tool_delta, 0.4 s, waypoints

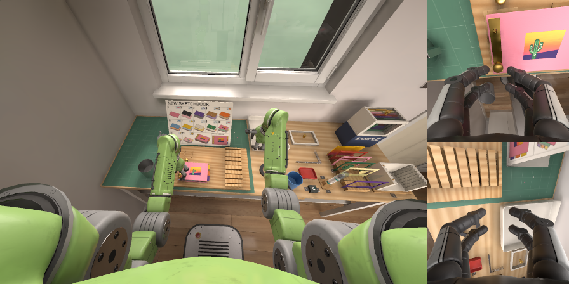R 237 649 459, -3 97 26, 5 -25 97, 39, tips 19 -28 147, 18 28 147, -18 28 147, -18 -28 147. L -195 748 306, -3 99 -14, 99 0 -16, 30, tips 18 23 146, 18 -23 146, -18 -22 146, -18 22 146. Base. Head 2 55. Camera 837, 0 82 58, 100 0 0

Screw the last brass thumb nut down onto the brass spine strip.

R499500501t500500500i500500500m500499500r500501500 L525511493489499420499t500500500i500501500m500501499r500500500 B500500500
